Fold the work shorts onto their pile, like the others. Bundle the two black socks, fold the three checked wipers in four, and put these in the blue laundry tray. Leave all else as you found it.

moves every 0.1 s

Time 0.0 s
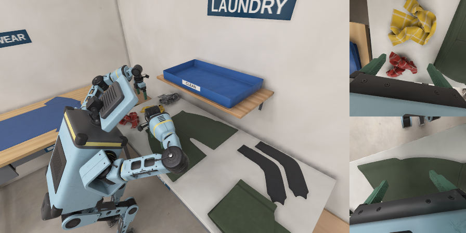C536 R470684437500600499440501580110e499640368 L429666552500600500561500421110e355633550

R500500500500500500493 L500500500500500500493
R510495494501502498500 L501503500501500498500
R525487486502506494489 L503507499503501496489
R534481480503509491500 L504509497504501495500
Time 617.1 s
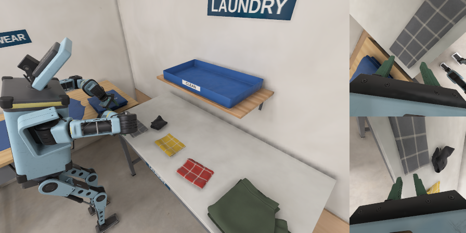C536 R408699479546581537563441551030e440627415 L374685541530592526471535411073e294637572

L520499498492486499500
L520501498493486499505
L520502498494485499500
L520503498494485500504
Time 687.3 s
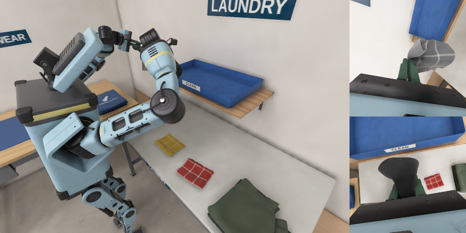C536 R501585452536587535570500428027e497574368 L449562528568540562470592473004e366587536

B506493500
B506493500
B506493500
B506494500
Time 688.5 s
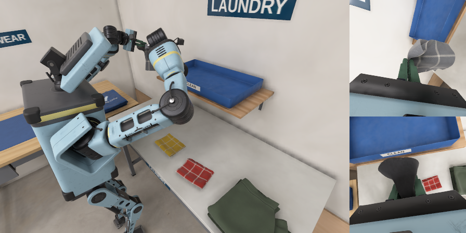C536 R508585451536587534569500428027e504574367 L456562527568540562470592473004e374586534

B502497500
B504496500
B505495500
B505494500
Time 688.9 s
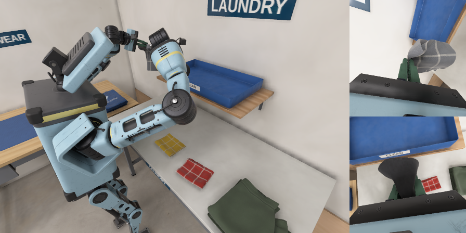C536 R510585450536587534569500428027e507574366 L459562527568540562470592473004e376586534

B505494500
B506493499
B506493499
B507492500
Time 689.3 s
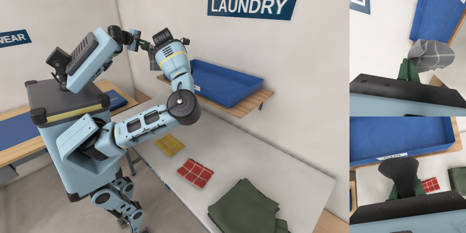C536 R514585449536587534569500428027e510574365 L463561526568540561470592473004e380586533

B507492500
B506493500
B506493500
B506493500
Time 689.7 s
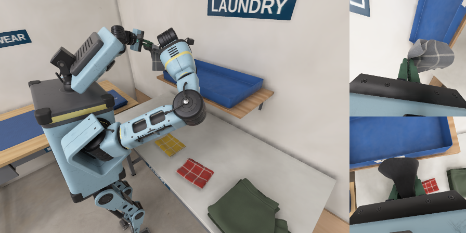C536 R519585449536587534569500428027e515574365 L467561525568540561470592473004e384587533

B505494500
B504495500
B504496500
B503497500
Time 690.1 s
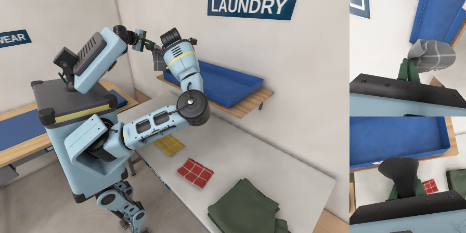C536 R522585448536587534569500428027e518574364 L470561525568540561470592473004e387587532

hold
hold
B501499499
B502498499
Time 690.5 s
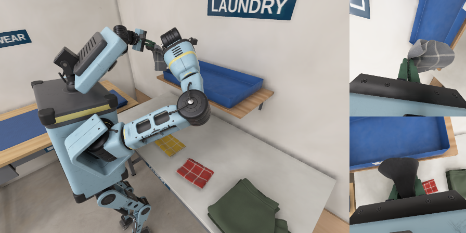C536 R522585448536587534569500428027e518574364 L470561524568540561470592473004e388587532

B503497500
B504496500
B505494500
B505493500
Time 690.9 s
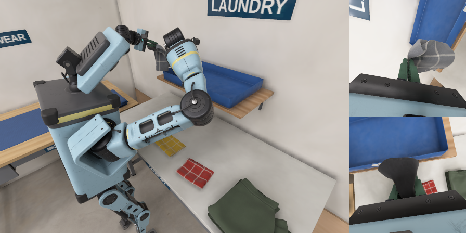C536 R525585448536587534569500428027e521574364 L473562524568540561470592473004e391587532

B506493500
B506493500
B506493500
B506493500
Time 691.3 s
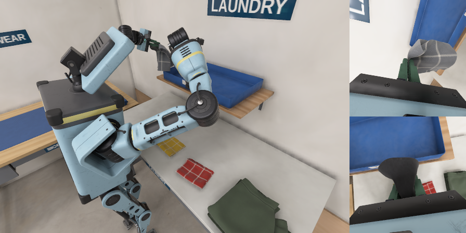C536 R529585447536587534569500428027e525574363 L477562523568540561470592473004e395587531

B507493500
B506493499
B505494499
B504495500
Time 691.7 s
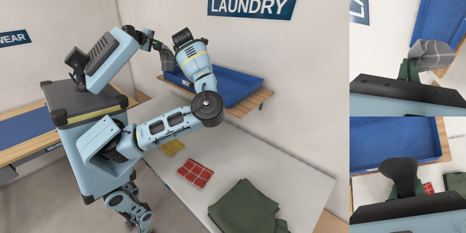C536 R533585446536587534569500428027e528574362 L482562522568540561470591473004e399587530

B504496500
B503497500
hold
hold
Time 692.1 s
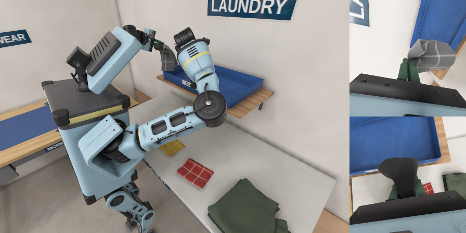C536 R534585446536587534569500428027e530574362 L483562522568540561470591473004e401586530

hold
hold
hold
hold
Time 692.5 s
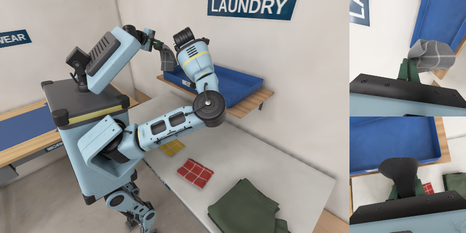C536 R534585446536587534569500428027e530574362 L483561522568540561470592473004e400586530

hold
hold
hold
R500500500
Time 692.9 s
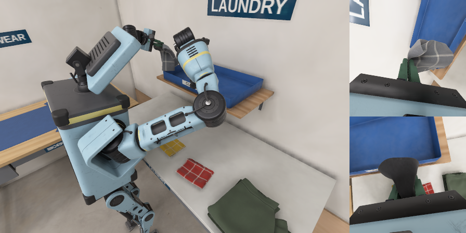C536 R534585446536587534569500428027e530574362 L483561522568540561470592473004e401586530

hold
hold
hold
hold
